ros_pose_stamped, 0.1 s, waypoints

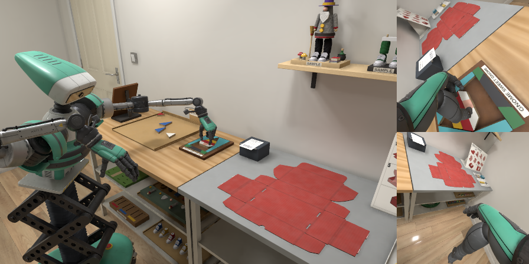R 404 -290 226, 0 0 -100, 100 0 0, 96, tips 15 -12 123, 21 106 124, 4 106 125, -13 107 122, -28 104 102. L 659 354 54, -13 12 -98, -73 66 18, 31, tips 15 -16 124, 15 -79 125, 6 -44 74, -10 -40 66, -22 -39 59. Base. Camera 752 -1092 725, -8 92 -39, 100 8 -3
right_pose: {position: {x: 0.4038, y: -0.2897, z: 0.2255}, orientation: {x: -0.707, y: -0.707, z: 0.000, w: 0.000}}
right_gripper: {position: 0.0960}
right_thumb: {thumb_x: 0.0149, thumb_y: -0.0120, thumb_z: 0.1231}
right_index: {index_x: 0.0211, index_y: 0.1056, index_z: 0.1242}
right_middle: {middle_x: 0.0039, middle_y: 0.1063, middle_z: 0.1253}
right_ring: {ring_x: -0.0126, ring_y: 0.1067, ring_z: 0.1216}
right_little: {little_x: -0.0282, little_y: 0.1044, little_z: 0.1022}
left_pose: {position: {x: 0.6592, y: 0.3537, z: 0.0543}, orientation: {x: 0.405, y: -0.910, z: -0.081, w: 0.036}}
left_gripper: {position: 0.0308}
left_thumb: {thumb_x: 0.0148, thumb_y: -0.0155, thumb_z: 0.1240}
left_index: {index_x: 0.0153, index_y: -0.0787, index_z: 0.1254}
left_middle: {middle_x: 0.0061, middle_y: -0.0438, middle_z: 0.0741}
left_ring: {ring_x: -0.0099, ring_y: -0.0403, ring_z: 0.0657}
left_little: {little_x: -0.0216, little_y: -0.0394, little_z: 0.0590}
base: {forward: 0.0000, left: 0.0000, turn_left: 0.000}

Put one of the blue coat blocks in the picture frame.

right_pose: {position: {x: 0.4036, y: -0.2899, z: 0.2255}, orientation: {x: -0.707, y: -0.707, z: 0.000, w: 0.000}}
left_pose: {position: {x: 0.6604, y: 0.3533, z: 0.0448}, orientation: {x: 0.405, y: -0.910, z: -0.081, w: 0.036}}
left_thumb: {thumb_x: 0.0151, thumb_y: -0.0155, thumb_z: 0.1240}
left_index: {index_x: 0.0154, index_y: -0.0788, index_z: 0.1254}
left_middle: {middle_x: 0.0060, middle_y: -0.0440, middle_z: 0.0738}
left_ring: {ring_x: -0.0099, ring_y: -0.0403, ring_z: 0.0655}
left_little: {little_x: -0.0213, little_y: -0.0390, little_z: 0.0582}
base: {forward: 0.0003, left: -0.0002, turn_left: 0.000}
